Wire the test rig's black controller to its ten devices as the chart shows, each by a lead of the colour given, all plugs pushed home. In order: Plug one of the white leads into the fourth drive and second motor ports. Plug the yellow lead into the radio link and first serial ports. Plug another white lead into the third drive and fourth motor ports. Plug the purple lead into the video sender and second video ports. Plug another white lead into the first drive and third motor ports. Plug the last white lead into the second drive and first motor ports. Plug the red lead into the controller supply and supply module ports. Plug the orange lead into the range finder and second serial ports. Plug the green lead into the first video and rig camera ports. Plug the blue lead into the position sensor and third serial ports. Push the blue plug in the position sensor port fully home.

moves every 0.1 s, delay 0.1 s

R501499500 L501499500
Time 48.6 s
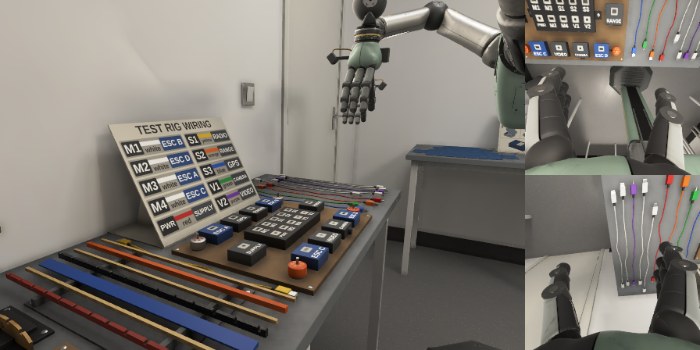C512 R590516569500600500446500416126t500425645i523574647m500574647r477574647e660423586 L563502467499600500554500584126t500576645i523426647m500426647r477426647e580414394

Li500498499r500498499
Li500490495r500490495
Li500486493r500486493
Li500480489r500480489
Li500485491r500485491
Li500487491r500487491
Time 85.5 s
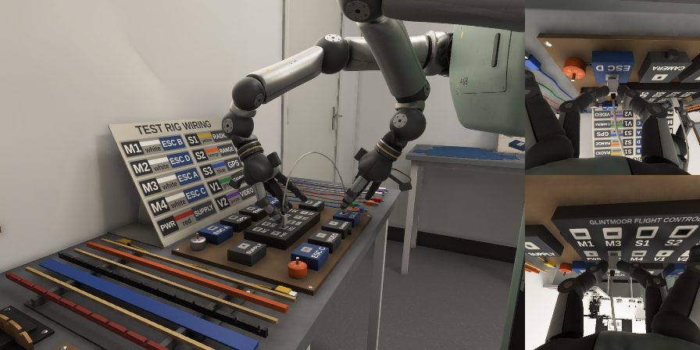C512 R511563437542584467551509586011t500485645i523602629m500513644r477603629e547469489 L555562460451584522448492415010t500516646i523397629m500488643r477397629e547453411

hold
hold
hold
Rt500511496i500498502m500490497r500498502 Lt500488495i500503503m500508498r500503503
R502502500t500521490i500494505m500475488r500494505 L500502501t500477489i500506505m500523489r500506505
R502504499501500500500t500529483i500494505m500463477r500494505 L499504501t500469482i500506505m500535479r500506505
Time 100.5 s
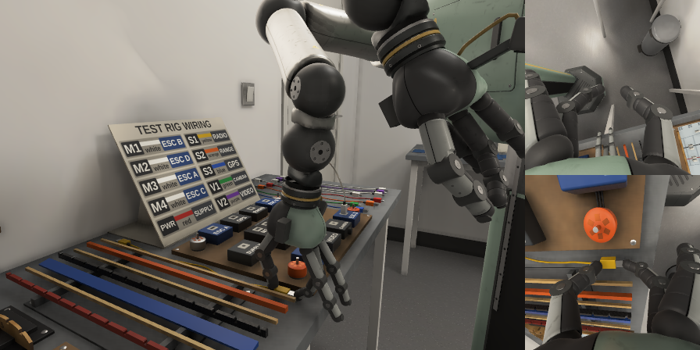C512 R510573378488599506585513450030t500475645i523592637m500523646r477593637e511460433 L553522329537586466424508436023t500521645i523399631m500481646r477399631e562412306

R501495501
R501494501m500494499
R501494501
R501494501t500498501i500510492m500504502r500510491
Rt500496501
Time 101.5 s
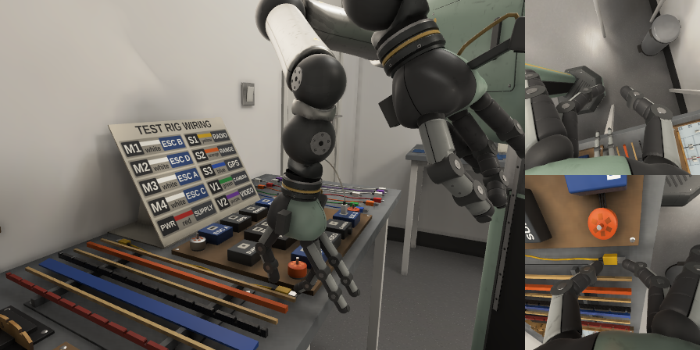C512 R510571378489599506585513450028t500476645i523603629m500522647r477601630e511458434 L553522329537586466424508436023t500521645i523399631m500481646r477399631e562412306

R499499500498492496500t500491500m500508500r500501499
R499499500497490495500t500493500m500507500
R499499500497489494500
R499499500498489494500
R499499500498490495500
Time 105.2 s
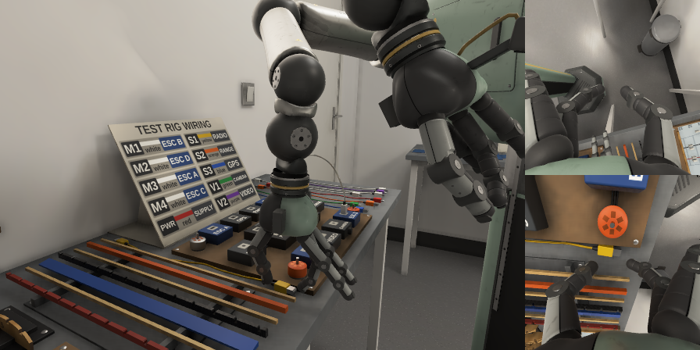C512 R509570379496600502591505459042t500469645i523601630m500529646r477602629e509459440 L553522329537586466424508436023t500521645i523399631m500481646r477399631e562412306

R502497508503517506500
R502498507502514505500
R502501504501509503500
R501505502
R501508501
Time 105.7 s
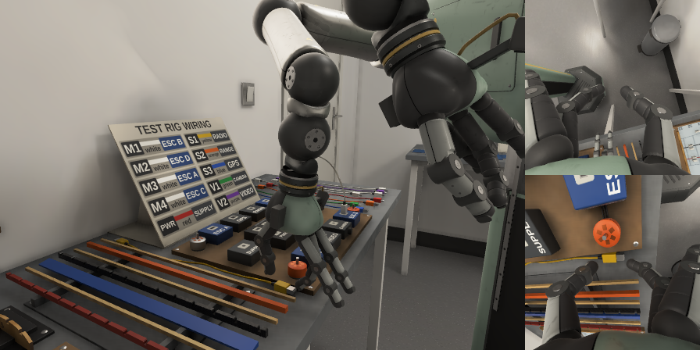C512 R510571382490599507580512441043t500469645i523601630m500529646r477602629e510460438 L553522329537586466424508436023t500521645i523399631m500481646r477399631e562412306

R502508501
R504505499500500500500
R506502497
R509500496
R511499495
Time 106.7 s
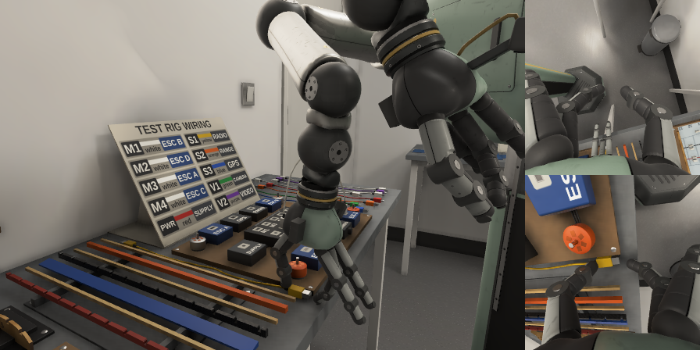C512 R518573376490599507580512441043t500469645i523601630m500529646r477602629e512462431 L553522329537586466424508436023t500521645i523399631m500481646r477399631e562412306

R512499494
R512500494
R511500494t500501500
R510499494
R509499495
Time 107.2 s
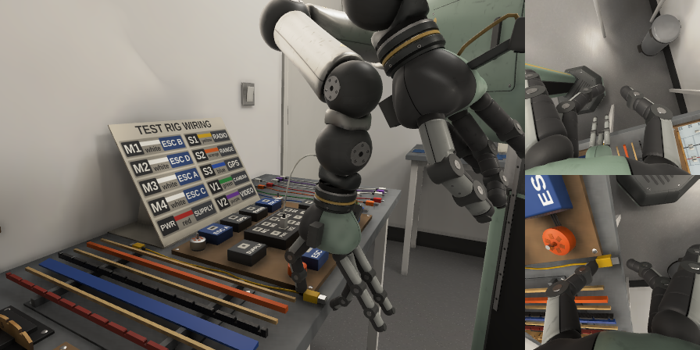C512 R523573373490599507580512441043t500469645i523601630m500529646r477602629e513463427 L553522329537586466424508436023t500521645i523399631m500481646r477399631e562412306

hold
Rt500501499
hold
hold
hold
R500495501500501500500t500502500m500498500
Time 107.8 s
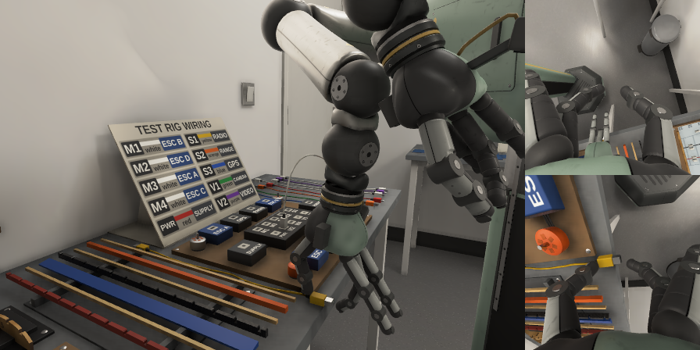C512 R524573372490599507580512441041t500470644i523601630m500529646r477602629e514464426 L553522329537586466424508436023t500521645i523399631m500481646r477399631e562412306

R500490502500503500500t500504500m500495500
R499488502499510499500
R499489503498516498500t500504500m500495500
R499491503497522498500t500504500m500495500
R499492503496527498500t500504501e496496511
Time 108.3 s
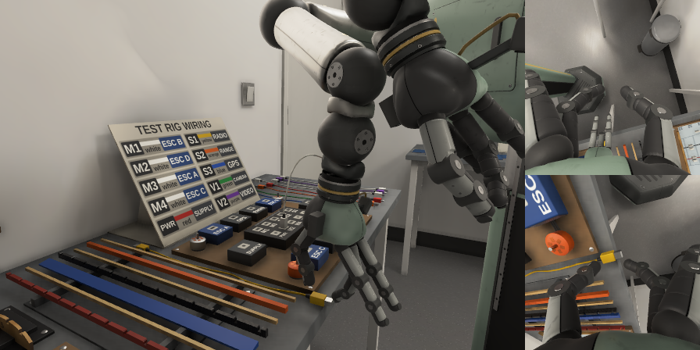C512 R524569372493599507571510430033t500474644i523601630m500524646r477602629e513462429 L553522329537586466424508436023t500521645i523399631m500481646r477399631e562412306

R499493503496529498500t500504501e497491510
R498493503496530498500t500504499m500492498r500499501e496497512
R499496503496530498500t500501500m500499500r500500499e494506515
R499499503496529499500r500500499
R499501503496529500500m500503501r500501499
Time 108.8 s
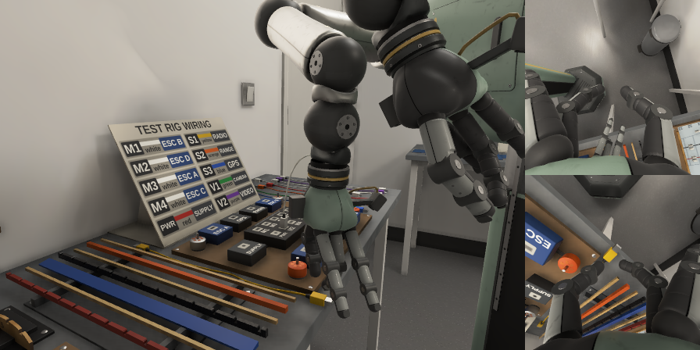C512 R523566373499600502524502403021t500479644i523601630m500517646r477602630e510461436 L553522329537586466424508436023t500521645i523399631m500481646r477399631e562412306

R499501503495530500500
R500502503495529500500
R499502503496528501500
R500501503496524501500e498506509 Le499501502
R500500502497519500500
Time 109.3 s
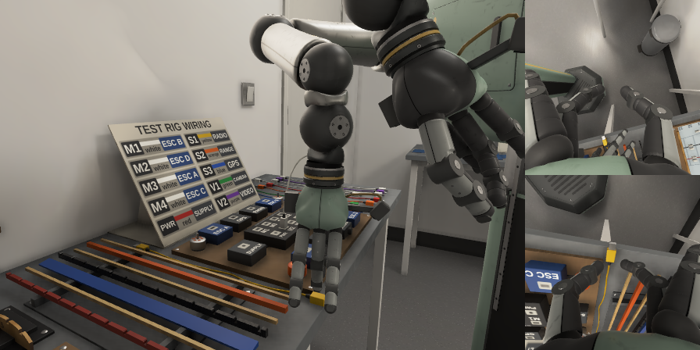C512 R522567374497600495470494405024t500478645i523601630m500520646r477603629e508468443 L553522329537586466424508436023t500521645i523399631m500481646r477399631e562412306

R500500502498511500500
R501500501499504500500
hold
hold
hold
hold
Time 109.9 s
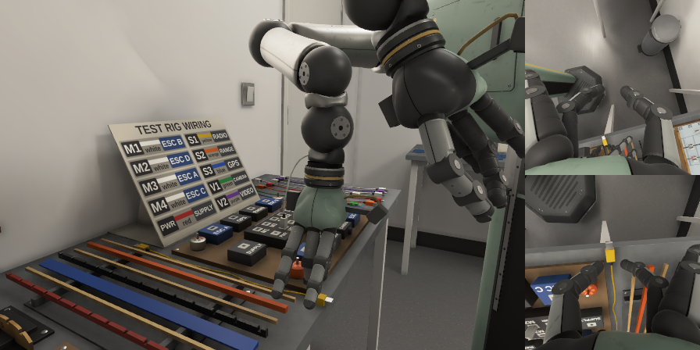C512 R522568375496600492453491412024t500478645i523601630m500520646r477603629e507469445 L553522329537586466424508436023t500521645i523399631m500481646r477399631e562412306

hold
R501503500
R501507500
R502509500
R502509500
R501508500
R501507501
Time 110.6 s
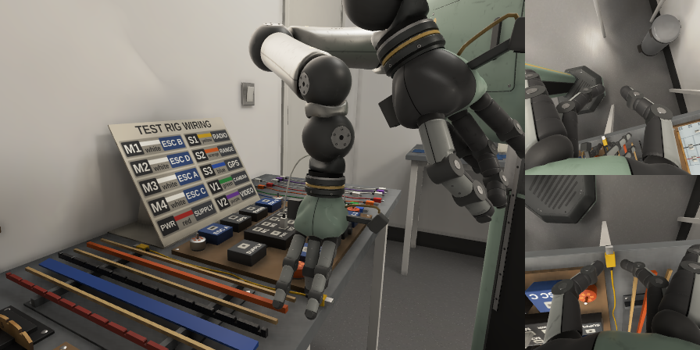C512 R522571374496600492453491412024t500478645i523601630m500520646r477603629e507472444 L553522329537586466424508436023t500521645i523399631m500481646r477399631e562412306

R501506501
R501504501
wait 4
Rt500501500
hold
hold
Rt500499500m500486496
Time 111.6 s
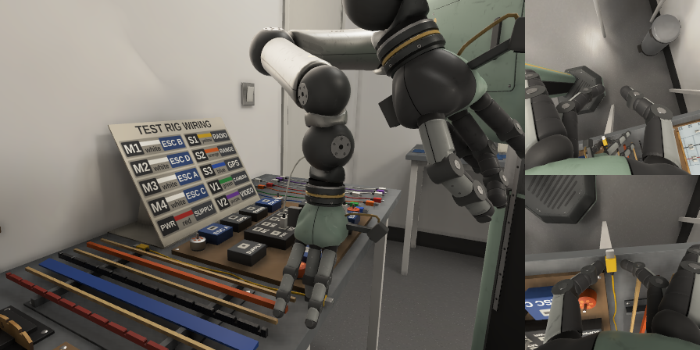C512 R522574374496600492453491412024t500478645i523601630m500520646r477603629e507474444 L553522329537586466424508436023t500521645i523399631m500481646r477399631e562412306

Rt500508500m500484494
Rt500520496m500484494
Rm500485492
hold
Rt500514496m500482491
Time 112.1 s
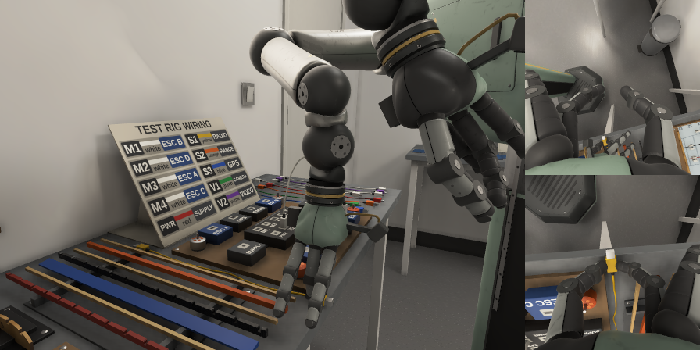C512 R522574374496600492453491412011t500484646i523601630m500512644r477603629e507474444 L553522329537586466424508436023t500521645i523399631m500481646r477399631e562412306

hold
Rt500513495m500481491
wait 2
R500496500
R500491501
R501483505
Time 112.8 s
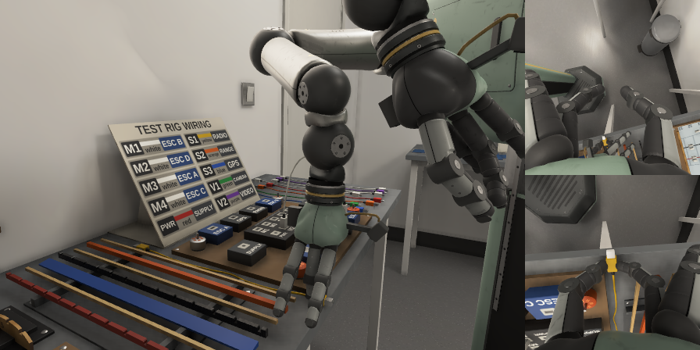C512 R522574374496600492453491412010t500484646i523601630m500512644r477603629e507473444 L553522329537586466424508436023t500521645i523399631m500481646r477399631e562412306

R502477509
R502475513
R502476518500499500500e498481516
R503483525501497500500
R503492532501496500500
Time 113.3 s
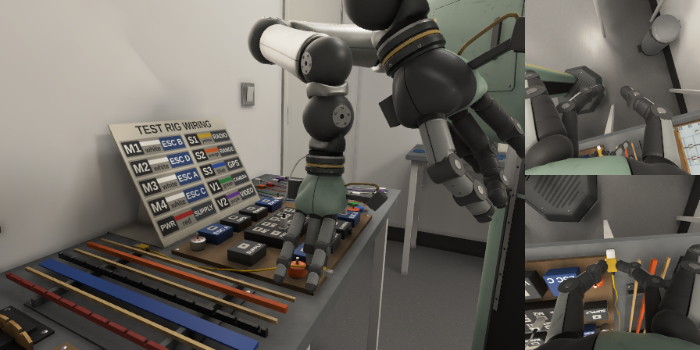C512 R523562379496600492454491412010t500484646i523601630m500512644r477603629e506466450 L553522329537586466424508436023t500521645i523399631m500481646r477399631e562412306

R503498535500495500500
R503499536500495500500
R504500534500495500500
R503502530500496500500
R503508520
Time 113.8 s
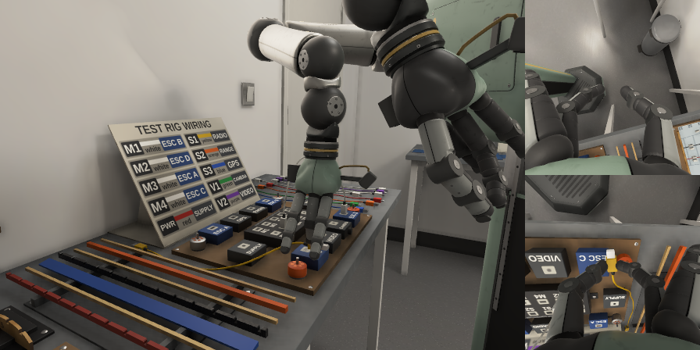C512 R525561397496600492462491408010t500484646i523601630m500512644r477603629e506464467 L553522329537586466424508436023t500521645i523399631m500481646r477399631e562412306

R502512510501499500500
R501511503
R500507500
R501504500
hold
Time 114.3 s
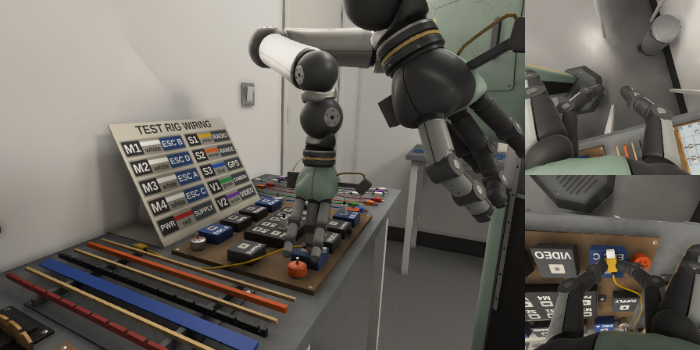C512 R525565402497600492464492407010t500484646i523601630m500512644r477603629e506467472 L553522329537586466424508436023t500521645i523399631m500481646r477399631e562412306

hold
hold
hold
R501500500t500507498m500490496
Rt500501500i500501500m500499500
R501500501499500500500t500499500i500501500m500501500
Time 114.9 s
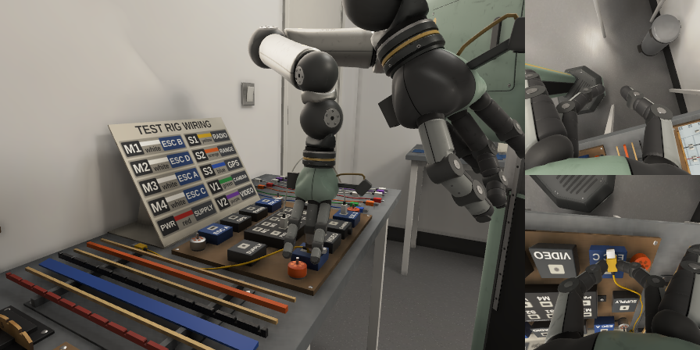C512 R525565402496600493464492407012t500484646i523601630m500514645r477603629e506467471 L553522329537586466424508436023t500521645i523399631m500481646r477399631e562412306

R501500501499500498500
R500499501497499492500t500498500e502500516
R498498501495498486500i500499501m500500499
R496498502493497481500t500495500m500502500
R496499502492497478500m500503500
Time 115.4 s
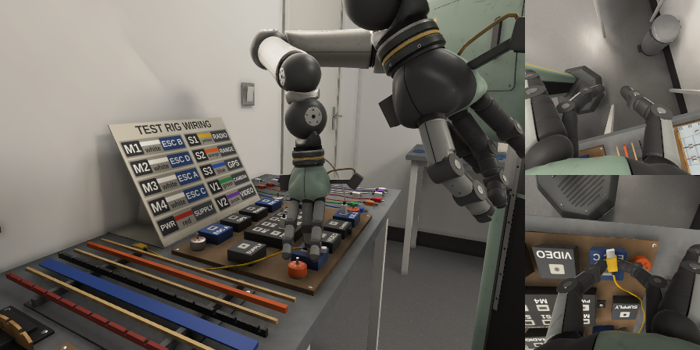C512 R525565403516598486465492407016t500482646i523601630m500516644r477603629e507469481 L553522329537586466424508436023t500521645i523399631m500481646r477399631e562412306

R495499502492497477500m500502500
R495500501492496476500t500497499i500501499m500502501
R496501501492496476500t500499499m500502501
R497502501492497476500
R497503501493497476500m500501501
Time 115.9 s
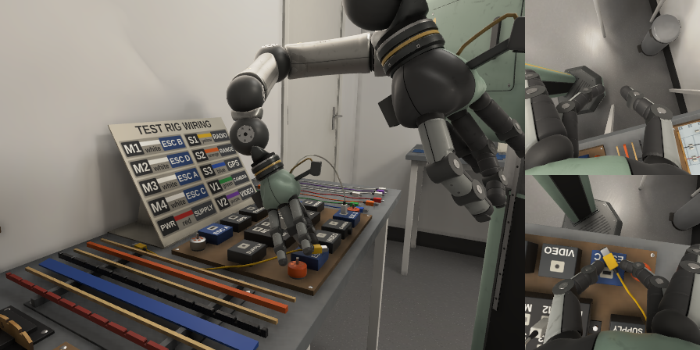C512 R523565403553581475468492406023t500478645i523601631m500519645r477603629e509475486 L553522329537586466424508436023t500521645i523399631m500481646r477399631e562412306

R497503501493496477500i500502498
R498502501494497480500
R499502500495498484500
R500502500497499491500i500503497
R501502500499499497500
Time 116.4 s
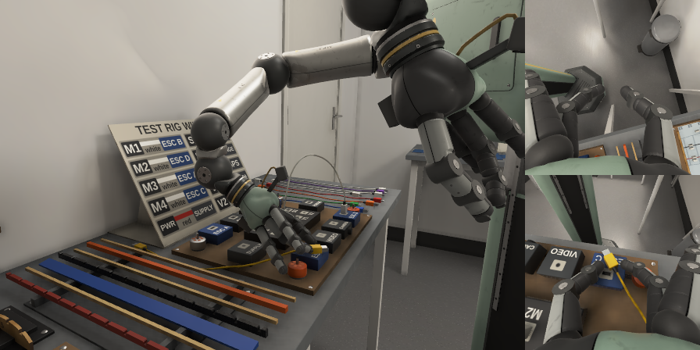C512 R521566403579553470470492405024t500478645i523600631m500519646r477603629e507483474 L553522329537586466424508436023t500521645i523399631m500481646r477399631e562412306

hold
hold
hold
hold
Rt500501500
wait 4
R502500499
hold
hold
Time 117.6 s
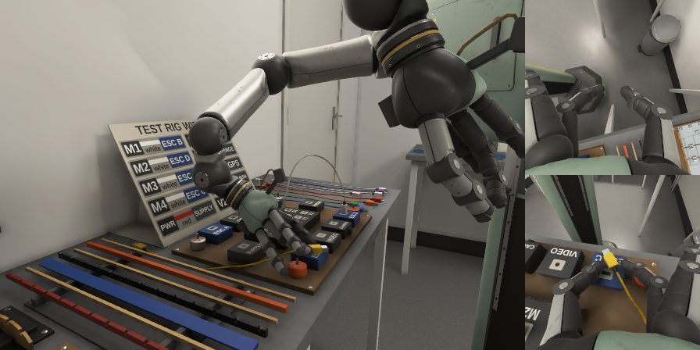C512 R522567403580552471470492405023t500479645i523601631m500519646r477603629e507483472 L553522329537586466424508436023t500521645i523399631m500481646r477399631e562412306

R501500500
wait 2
R502498499500497500500
R502497499500492500500
R502497498500487500500
R501498497500484501500
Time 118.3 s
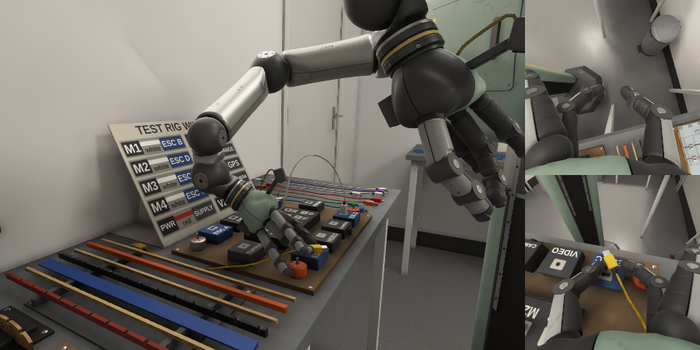C512 R522566403582552475476493403023t500479645i523601631m500519646r477603629e506482467 L553521329537586466424508436023t500521645i523399631m500481646r477399631e562412306

R502499497500483501500
R502499497500483500500
R502500498500485500500
R502500499500488501500
R502501500500493501500t500499500
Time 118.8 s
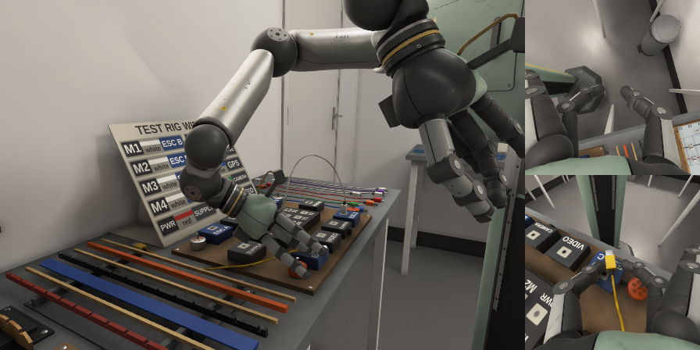C512 R522566402585553500505492400023t500479645i523601631m500519646r477603629e509474439 L553522329537586466424508436023t500521645i523399631m500481646r477399631e562412306

R501501501
hold
hold
hold
hold
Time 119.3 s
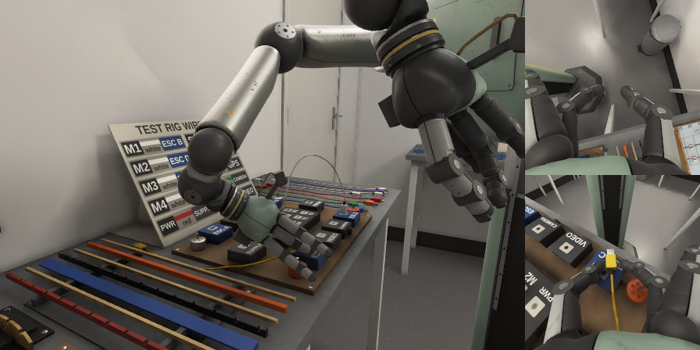C512 R522567402584553506511492401023t500479645i523601631m500519646r477603629e510473434 L553522329537586466424508436023t500521645i523399631m500481646r477399631e562412306

hold
hold
hold
R502500502
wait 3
Rm500486496
Rt500511500m500484494
R502499501500500500500t500521495m500484493
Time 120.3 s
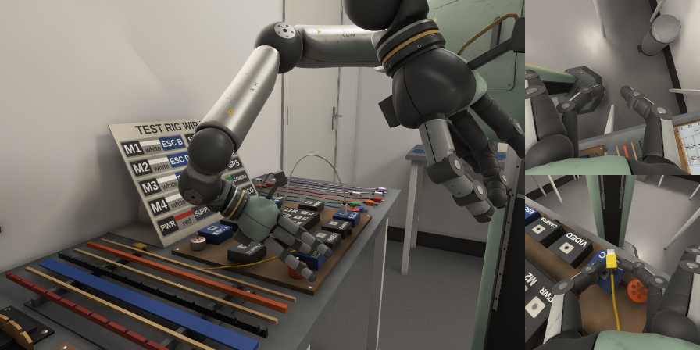C512 R522567402584553506511492401020t500479645i523601631m500517646r477603629e510473434 L553522329537586466424508436023t500521645i523399631m500481646r477399631e562412306

Rm500485492
Rt500517494
Rt500514495m500481491
hold
hold
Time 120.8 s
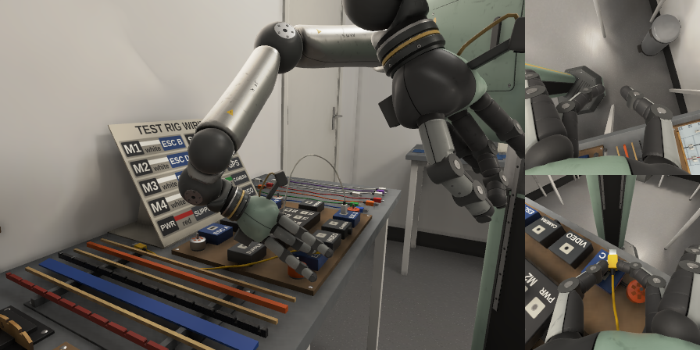C512 R522567402585553506511493401011t500485645i523601631m500513644r477603629e510473434 L553522329537586466424508436023t500521645i523399631m500481646r477399631e562412306

hold
R501495501500500501500
R501489499500499503500
R501484497499498507500 L500499501500501500500
R502481494498498512500e492479525 L498500501500503500500
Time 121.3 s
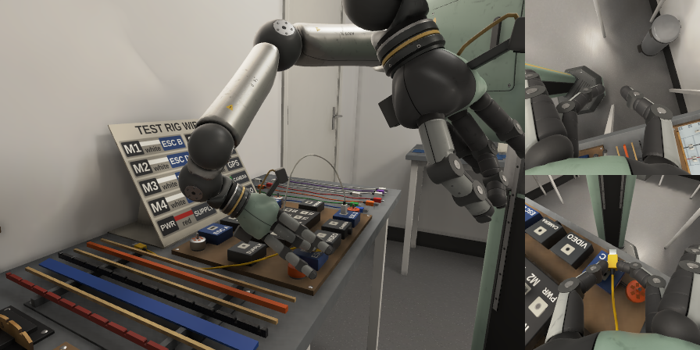C512 R522564401583556507513493401011t500485646i523601631m500513644r477603629e509469437 L553522329537586466424508436023t500521645i523399631m500481646r477399631e562412307

R504482492498500517500e491479538 L490501502500508500500
R506484490498503521500e492482544 L481501503501514501500
R508489490498507523500 L470502503502521501500
R510494489497510524500 L461504503502528501500
R511498488498512524500 L454506502502533501500
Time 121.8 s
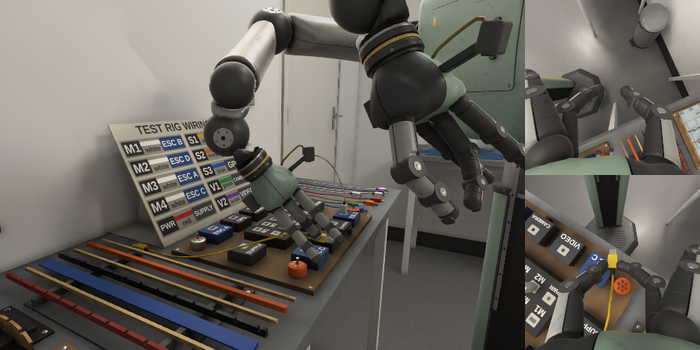C512 R524557396558581501509495401010t500485646i523601631m500513644r477603629e506461460 L542523329527587459410509458023t500521645i523399631m500481646r477399631e557411315

R510500487498514523500 L451506502503535501500e490500520
R509501485499514523500 L451506502503536501500e493500515
R506502484501514523500 L451506502503536502500
R502502480502514523500 L450506502504537501500e492511494
R495503477503513522500 L451507503503537500500e491519483
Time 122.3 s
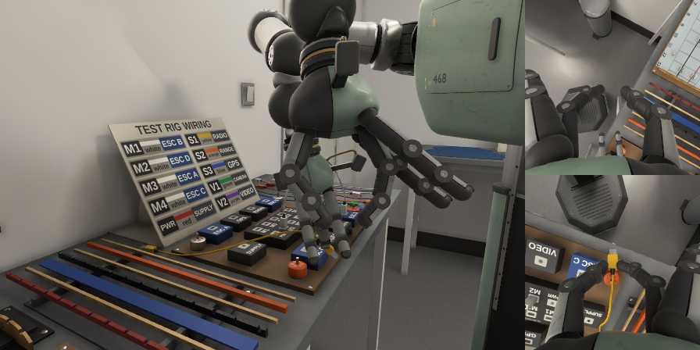C512 R527558389521597492489494401010t500485646i523601631m500513644r477603629e506460462 L517526331501589455402509516023t500521645i523399631m500480646r477399631e553412321

R487505474503512521500 L451508503503536500500e491523479
R481506473504511519500 L450508505503537500500e492525476
R477506475503509514500 L450508506503537500500e492527475
R477508479502506510500 L451509508503535500500e491532475
R481510486502504507500 L451509510502534499500e490532481
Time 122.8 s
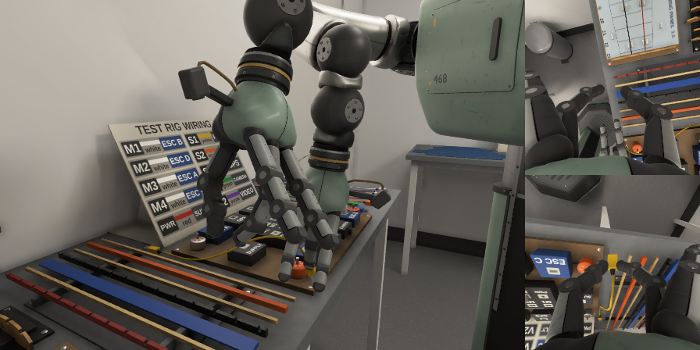C512 R518561375485599498470493405010t500485646i523601631m500513644r477603629e510457438 L489530333476592468435509575023t500521645i523399631m500480646r477399631e549424311

R488509491501502504500 L452510512502534499500e490526492
R494505497 L454511515502532499500e488527497
L458511516501530499500e486525503
L465510515501525500500
L474508513501519500500
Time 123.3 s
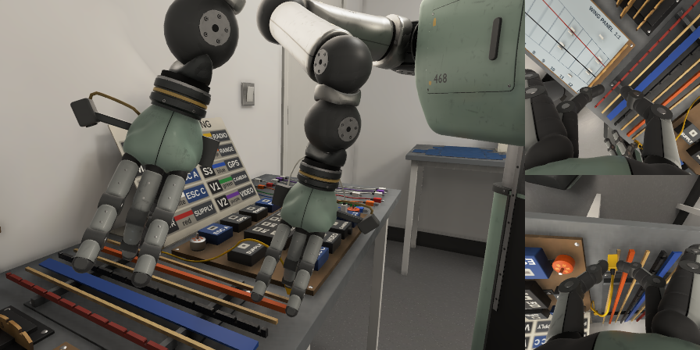C512 R512565370478598500467493406010t500485646i523601631m500513644r477603629e512459432 L463537340467594489490508599023t500521645i523399631m500480646r477399631e542438308

L486504508500511500500
hold
hold
hold
R501499501
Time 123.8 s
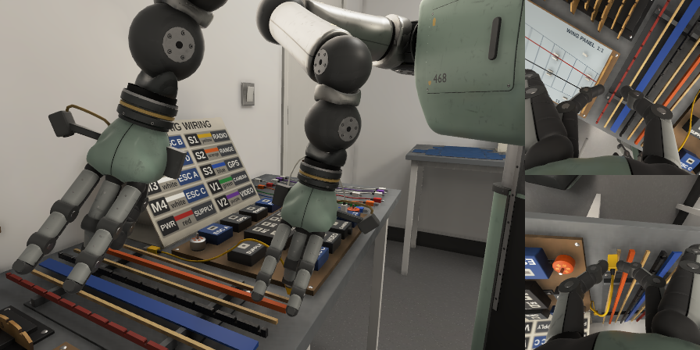C512 R512565370478598500467493406010t500485646i523601631m500513644r477603629e512459432 L456539343466594496508508599023t500521645i523399631m500480646r477399631e539441311

hold
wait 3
L501499500
hold
hold
hold
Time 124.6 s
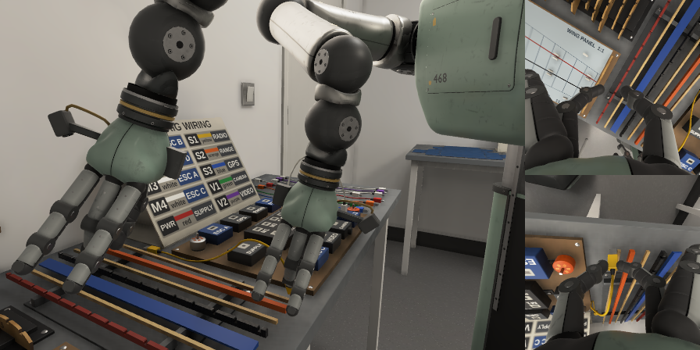C512 R512565370478598500467493406010t500485646i523601631m500513644r477603629e512459432 L456539343465594496508508599023t500521645i523399631m500480646r477399631e539441310

B498502499
B493506497
B486513495
B478519492
B471526489
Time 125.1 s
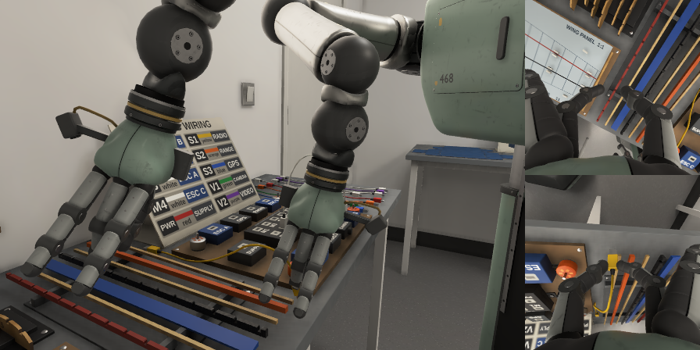C512 R516565369479598500466493406010t500485646i523601631m500513644r477603629e515459430 L459540342466594496509508599023t500521645i523399631m500480646r477399631e542441309

B465532487
B460536485
B455540482
L501499500 B452543481
B450545481
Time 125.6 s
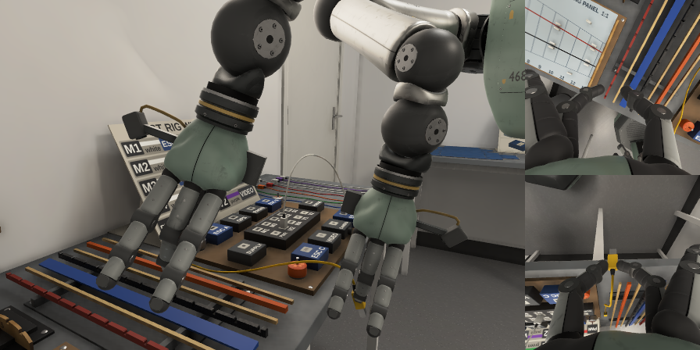C512 R538565360478598502460493409010t500485646i523601630m500513644r477603629e539459422 L480539336465594498515508599023t500521645i523399631m500480646r477399631e559441299

B450545481
B451545481
B452544481
B455541482
B458537484
